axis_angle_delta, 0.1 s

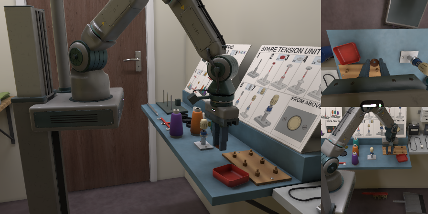R 480 -311 61, 0 0 -100, -24 97 0, 26. Base. Camera 255 -1034 365, 7 97 -25, 100 -7 -1

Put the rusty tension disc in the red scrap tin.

position: 0.2 -3.7 1.4; rotation: 0.01 0.00 1.00 3.0; gripper: 0.0
base: 0.0 0.0 0.0
